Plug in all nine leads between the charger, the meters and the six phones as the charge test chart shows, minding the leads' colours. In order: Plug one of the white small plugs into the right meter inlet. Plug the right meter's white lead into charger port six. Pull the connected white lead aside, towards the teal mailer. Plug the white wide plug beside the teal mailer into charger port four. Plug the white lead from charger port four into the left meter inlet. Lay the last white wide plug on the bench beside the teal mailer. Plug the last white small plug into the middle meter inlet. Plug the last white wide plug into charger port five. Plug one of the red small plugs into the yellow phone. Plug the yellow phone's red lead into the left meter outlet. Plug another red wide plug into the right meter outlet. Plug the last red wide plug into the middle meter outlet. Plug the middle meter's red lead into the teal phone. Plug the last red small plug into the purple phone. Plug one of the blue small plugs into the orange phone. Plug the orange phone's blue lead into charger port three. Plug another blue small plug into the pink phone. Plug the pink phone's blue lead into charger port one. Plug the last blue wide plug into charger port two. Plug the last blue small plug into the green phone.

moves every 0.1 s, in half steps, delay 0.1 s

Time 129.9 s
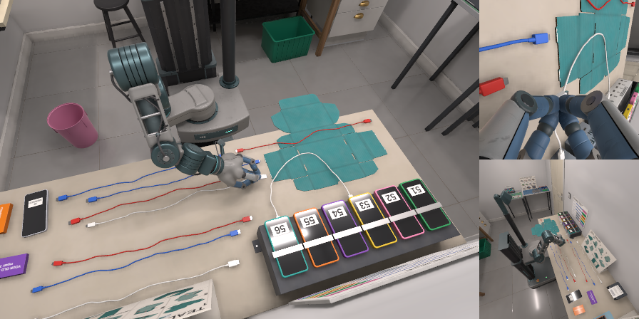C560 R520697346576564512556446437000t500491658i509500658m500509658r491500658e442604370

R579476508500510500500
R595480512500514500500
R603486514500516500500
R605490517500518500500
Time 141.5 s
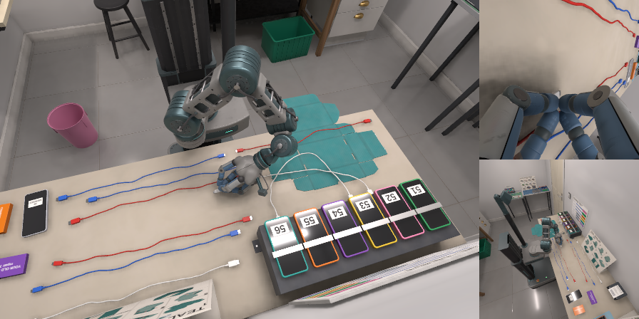C560 R491705339427564477436446554009t500486656i513500656m500513656r487500655e505612375

R500504500t500498501i503500502r497500502
R500502500
hold
hold
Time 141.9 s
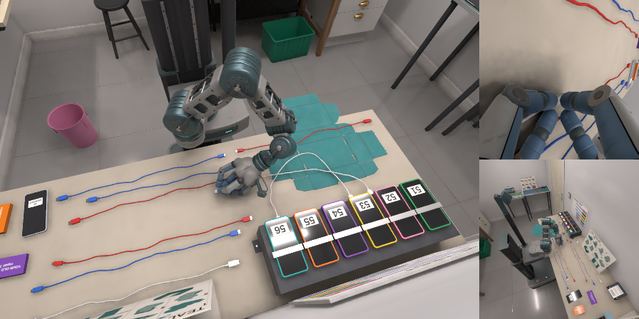C560 R491707339427564477435446554013t500484657i516500657m500516657r484500657e505612375

Rt500505500i495500500m500496500r505500500
hold
Rt500505500i495500500m500495500r505500500
Rt500505500i495500500m500495500r505500500
Rt500505500i494500500m500495500r506500500
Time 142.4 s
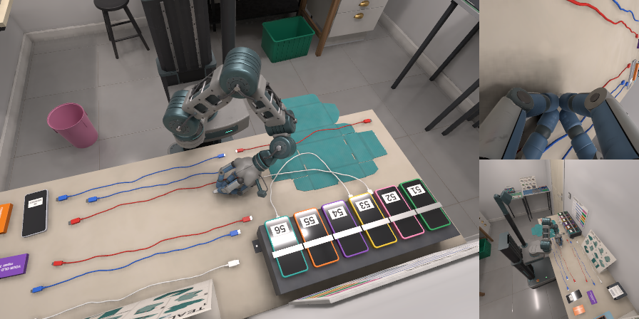C560 R491707339427564477435446554006t500488658i512500658m500513658r488500658e504612375

Rt500506499i494500499m500494499r506500499
Rt500507496i490500495m500490495r510500495
Rt500519489i472500482m500473483r527500483
Rt500523485i465500475m500466476r534500476
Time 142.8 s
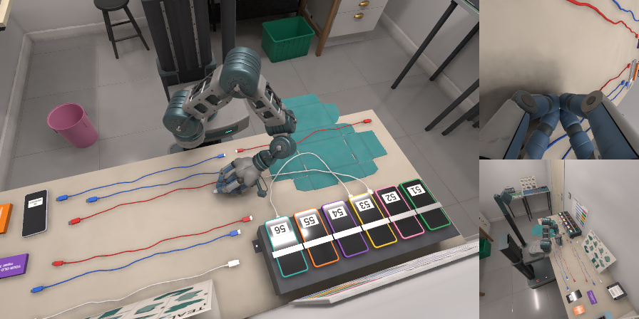C560 R491707339427564477435446554001t500491658i511500659m500511659r490500658e504612375

Rt500518489i473500482m500474483r526500483
Rt500516491i477500485m500478486r523500485
hold
hold
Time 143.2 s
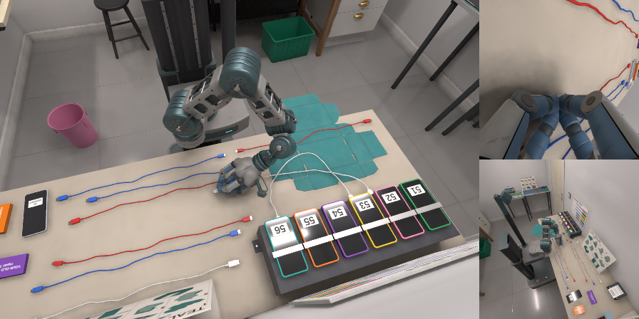C560 R491707339427564477435446554000t500491658i510500658m500510658r491500658e504612375

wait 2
Ri476500485m500477486r524500485
Rt500517490m500476485
hold
Ri475500484r525500484
Rt500518490i474500483m500475484
Rt500518489m500474483r526500482
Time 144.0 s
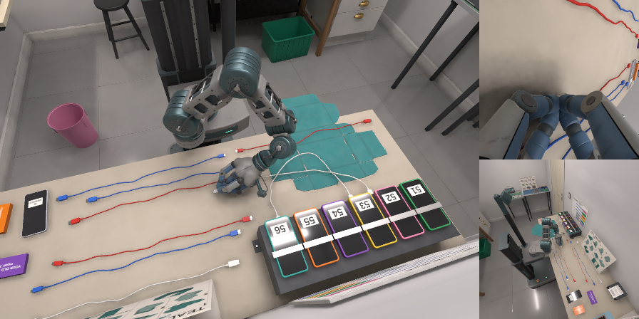C560 R491707339427564477435446554000t500491658i510500658m500510658r491500658e504612375

Rt500519489i473500482r527500482
Ri472500481m500473482
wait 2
Rt500517490i475500484m500476484r525500484
Rt500507494i487500491m500488491r513500491
Rt500497498i502500497m500502497r498500497
Rt500493500i507500499m500506500r493500499
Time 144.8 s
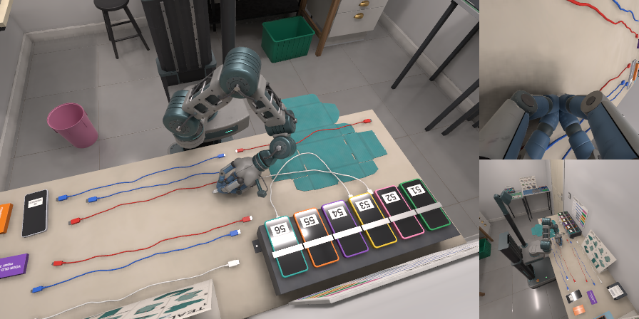C560 R491707339427564477435446554001t500490657i510500658m500510658r490500658e504612375

hold
Rt500496501m500504501
hold
hold
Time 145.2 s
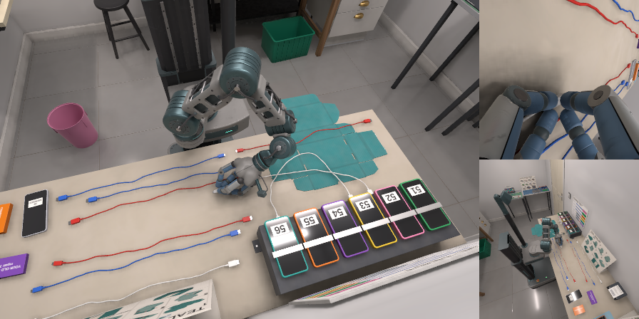C560 R491707339427564477435446554014t500484658i517500657m500517658r484500657e504612375

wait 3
R498500499
R496500498
hold
hold
Rt500505500i495500500m500494500r505500500
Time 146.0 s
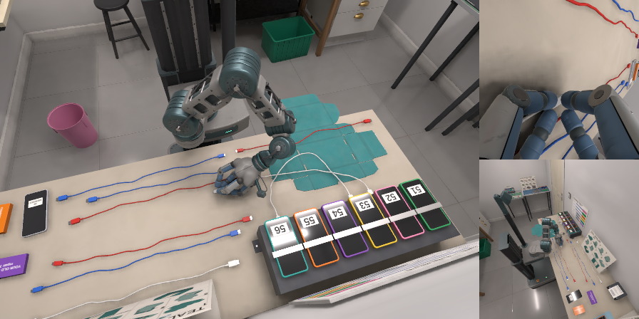C560 R490707339427564477435446554014t500484658i517500657m500517658r484500657e504612375

hold
Rt500506500i495500500m500494500r505500500
Rt500506500i495500500m500494500r505500500
Rt500506500i494500500m500494500r506500500
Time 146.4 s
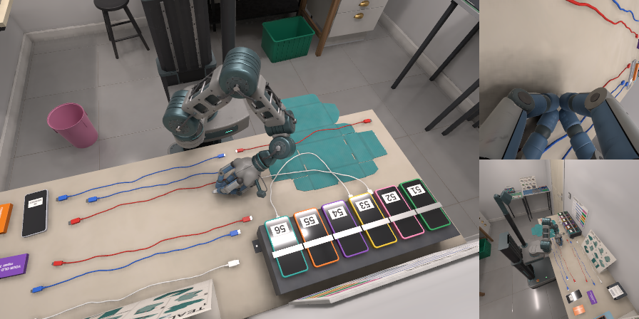C560 R490707339427564477435446554004t500489658i513500658m500512659r488500658e504612375

Rt500506499i493500499m500494499r506500499
Rt500508496i489500495m500488494r511500495
Rt500518490i475500485m500474484r524500485
Rt500519489i473500483m500472483r526500484
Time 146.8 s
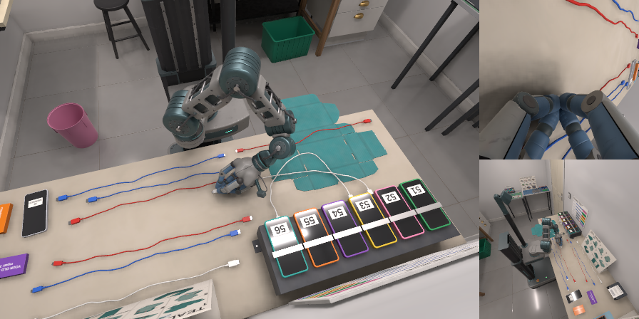C560 R490707339427564477435446554000t500492659i511500659m500510659r490500659e504612375

Rt500517490i476500484m500475484r523500485
Ri476500485
hold
hold
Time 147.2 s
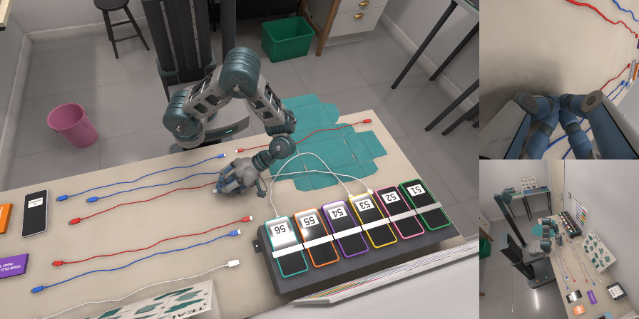C560 R490707339427564477435446554000t500492659i510500659m500509659r490500659e504612375

hold
Rm500475484r524500485
Ri475500484r525500484
Rt500518489i474500484m500474483r526500484
Rt500519489i473500483m500473482r527500483
Rt500519488i473500482m500472481r527500482
Ri472500481m500471480r528500481
Rt500520488i471500481r529500481
Rt500521487i470500480m500470479r530500480
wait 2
Rt500518488i473500482m500473481r527500482
Rt500508494i486500490m500486490r514500490
Rt500496498i501500497m500502497r499500497
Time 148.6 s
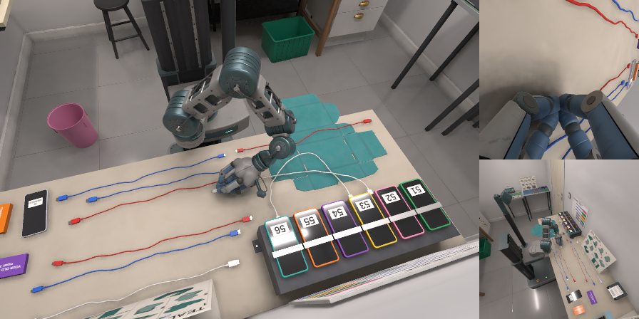C560 R490707339427564477435446554000t500492658i510500659m500509659r490500658e504612375

Rt500492499i506500499m500507499r494500499
Rt500493500
hold
hold
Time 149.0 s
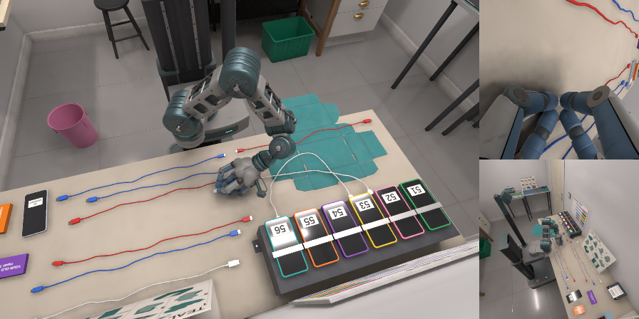C560 R490707339427564477435446554013t500484657i516500658m500516658r484500657e504612375

Rm500501500
hold
hold
R497500501
R494500499
R492500498
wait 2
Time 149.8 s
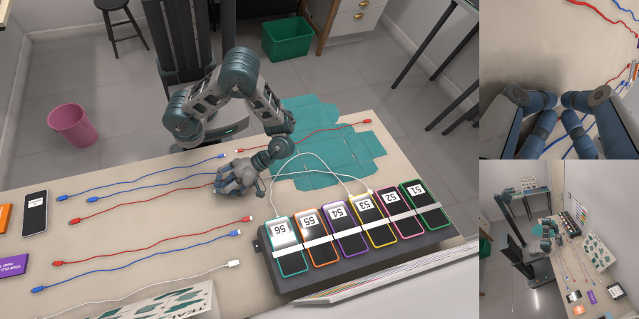C560 R489707338427564477435446554014t500484657i516500658m500516658r484500657e503611375

Rt500505500i495500500m500495500r505500500
hold
Rt500505500i495500500m500495500r505500500
Rt500505500i494500500m500494500r505500500
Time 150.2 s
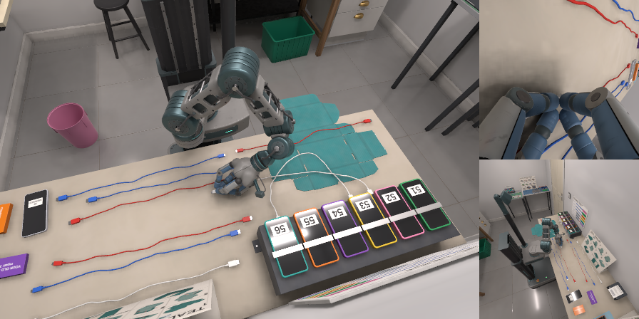C560 R489707338427564477435446554006t500488658i513500658m500512658r487500658e503611375

Rt500506500i494500500m500494500r506500500
Rt500506499i493500499m500493499r506500499
Rt500508496i488500494m500488494r512500494
Rt500518489i473500483m500473483r526500484
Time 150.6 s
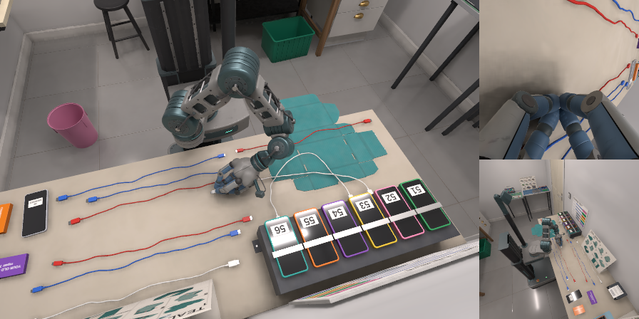C560 R489707338427564477435446554001t500491659i511500660m500511660r490500659e503611375

hold
Rt500516491i475500485m500475485r523500486
hold
hold
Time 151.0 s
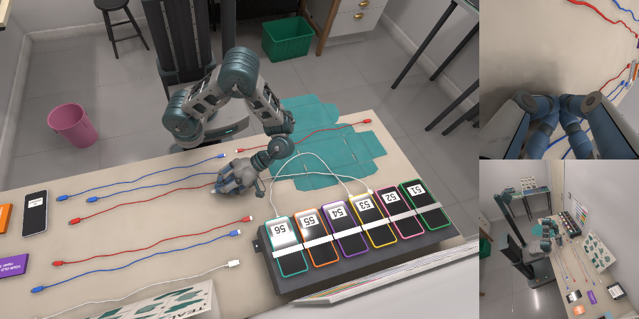C560 R489707338427564477435446554000t500491658i510500659m500509659r490500658e503612375

hold
Ri475500484m500475484r524500485
Rt500517490i474500483r525500484
hold
hold
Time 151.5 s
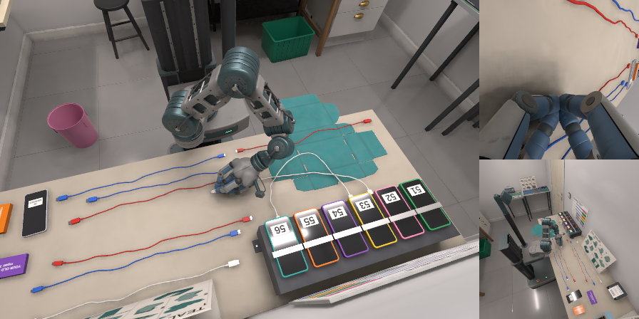C560 R489707338427564477435446554000t500491658i510500659m500509659r490500659e503611375

Ri474500484
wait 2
Rt500514491i477500485m500478485r522500486
Rt500505495i490500492m500490492r510500492
Rt500493498i504500497m500505497r496500497
Rt500490500i509500499m500510499r491500499
hold
Rr494500501
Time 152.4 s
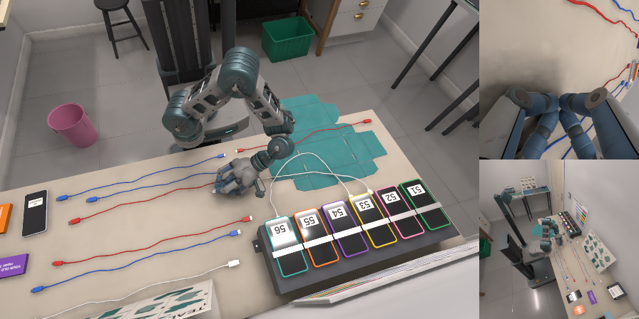C560 R489707338427564477435446554013t500484657i515500657m500515657r485500657e503612375

hold
Rt500497501
Rr498500501
Rr497500501
Rt500497501
Rr497500501
R501498498t500496501
R501492498r497500501
R502484501
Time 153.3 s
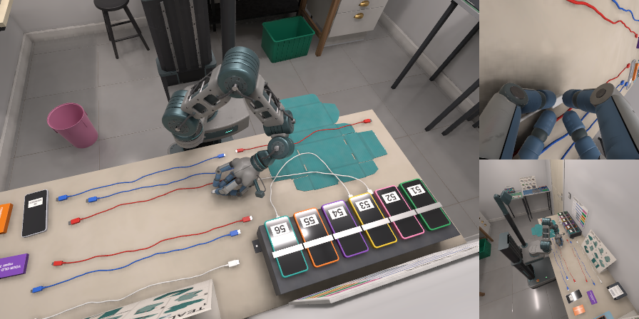C560 R489706338427564477435446554021t500480658i519500658m500520658r480500658e503611375

R502474505t500501500r500500499
R505468512r501500500
R507466517
R508474515r501500500
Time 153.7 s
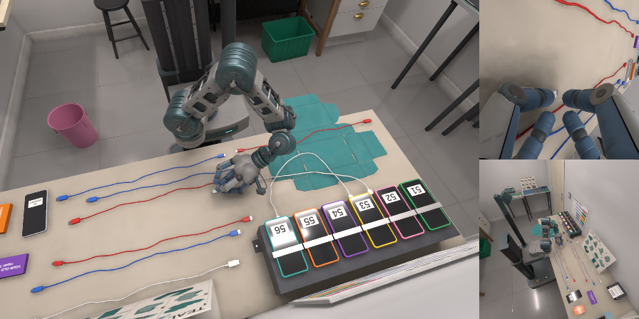C560 R490701340427564477435446554021t500480658i519500658m500520658r480500657e501608377

hold
R502498501
hold
hold
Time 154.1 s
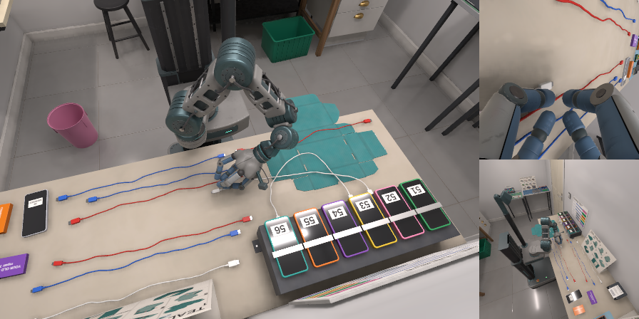C560 R491698341427564477435446554021t500480658i519500658m500520658r480500658e501607378

R500482509500498500500
R502468519500496500500
R503472529500494500500
R503486530
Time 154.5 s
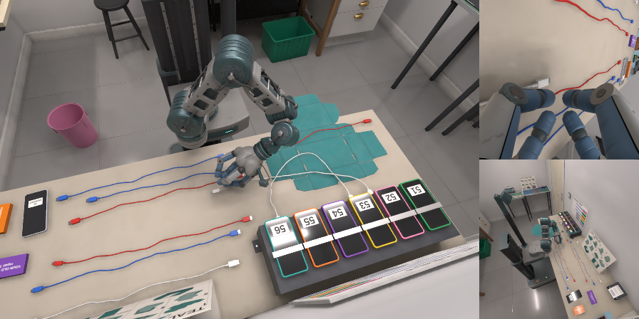C560 R491694344428565475434446552021t500480658i519500658m500520658r480500657e499605380

R501496521500498500500
R501500507
hold
hold
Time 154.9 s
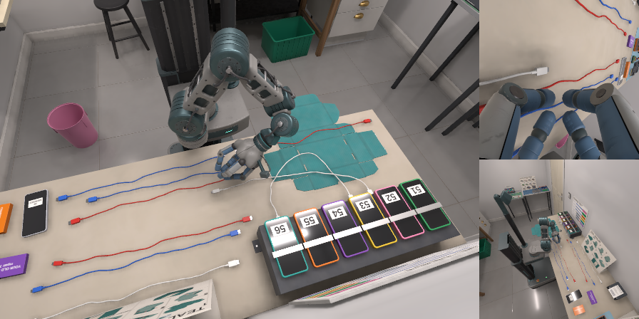C560 R492693347428565474433446551021t500480658i519500658m500520658r480500657e498604382

hold
R496516485500504500500
R493532470500508500500
R491542460500512500500
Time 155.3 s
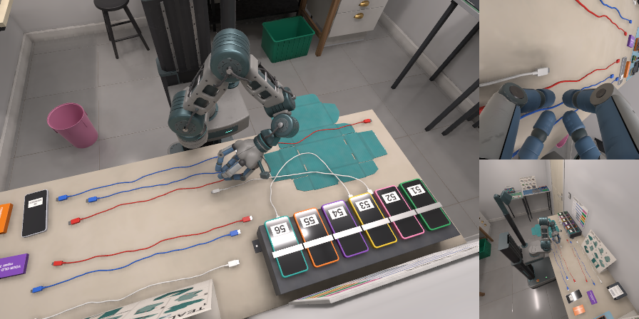C560 R491695345428564475434446553021t500480658i519500658m500520658r480500657e500606379

R490544461500512500500
R491540473
R492532485500502500500
R496522496
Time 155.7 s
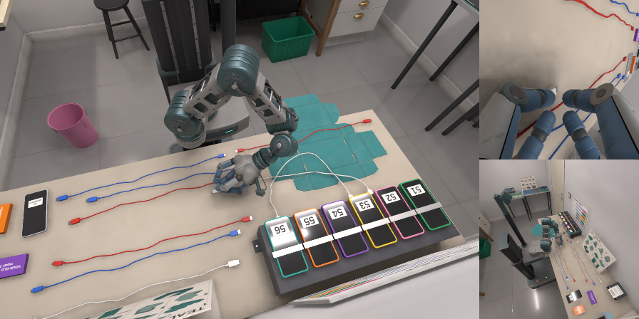C560 R489704339426564480438445557021t500480658i519500658m500520658r480500657e504611374

R498514499
hold
R498502499
hold
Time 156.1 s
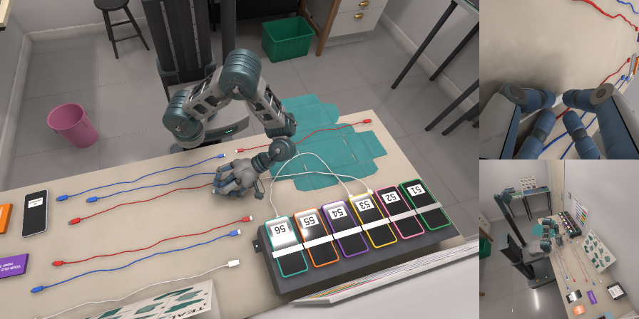C560 R489706338426564480438446557019t500481657i519500658m500520658r481500657e504612374

Rt500499500
hold
Rr499500501
hold
R500500500t500498501r498500501
R500498500
R500496500
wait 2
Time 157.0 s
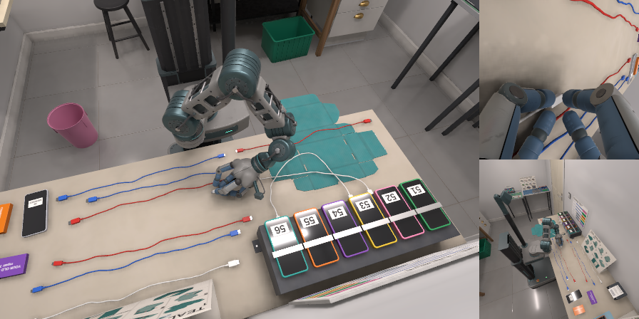C560 R489706338426564480438446557021t500480658i519500658m500520658r480500658e504612374

Rt500502500i499500500m500499500r501500500
Rt500507497i490500496m500491496r510500496
Rt500504500i497500500m500497500r504500500
Rt500507496i488500494m500489494r512500494
Rt500498501i502500501m500502501r498500501
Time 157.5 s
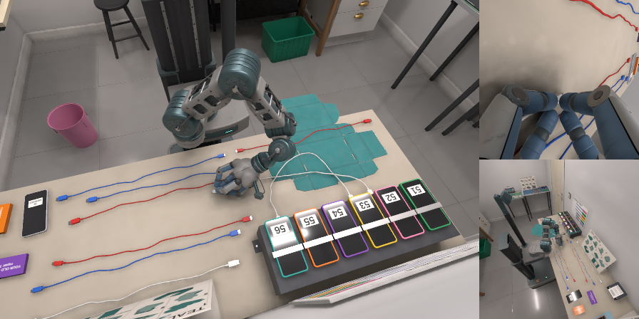C560 R489706338426564480438446557010t500485656i513500656m500514656r486500656e504612374

Rt500498501i503500501
Rm500504503
R500502500
R500506500r499500501
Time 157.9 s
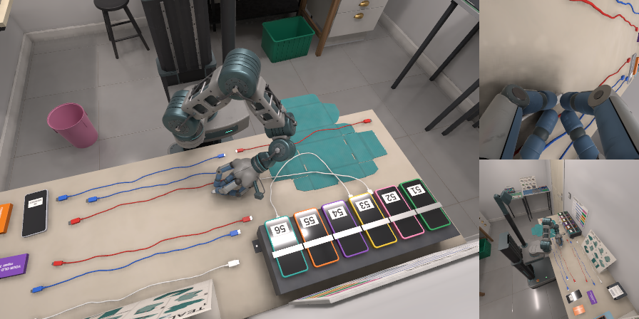C560 R489706338426564480438446557015t500483657i515500657m500517657r484500657e504612374

Ri501500501
hold
Rt500505500i496500500m500495500r505500500
Ri495500500
